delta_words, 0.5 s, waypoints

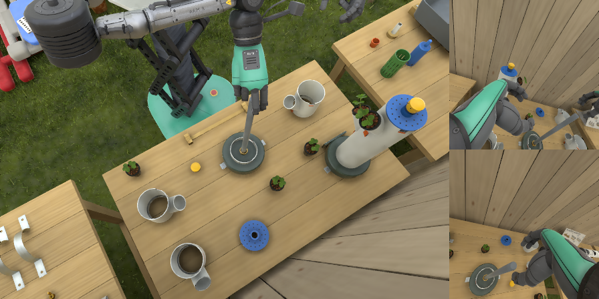R 76 628 358, 6 100 -2, 9 -2 -100, 61, tips 15 7 124, 24 82 126, 6 85 125, -10 40 66, -22 39 60. L 286 604 590, -56 48 -67, -76 0 65, 46, tips 15 -16 124, 23 -77 125, 6 -77 125, -10 -40 66, -22 -39 60. Base. Camera 1138, 0 95 32, 100 0 0

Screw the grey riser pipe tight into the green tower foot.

R left 3 down 4 away 10 tipaway 1 ccw 1 tipleft 4 close 25t500513499i500494499m500491499r500501499l501500499 L right 0t500500500i500499500m500499500r500499499l500500500 B500500500
